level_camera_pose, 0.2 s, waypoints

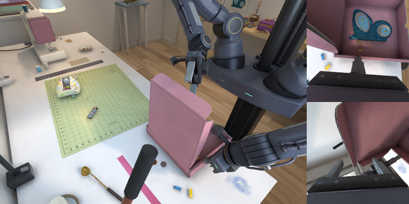R 125 320 442, -27 28 -92, 27 94 20, 91. L 211 562 334, -29 88 38, 80 1 60, 0. Base. Camera 621, 1 65 76, 100 -2 0
R531580360473528408527594520091 L553640333471588538580501560000 B500500500

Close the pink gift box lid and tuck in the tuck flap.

R531580359474535410533591526110 L553642333472588537580500560000
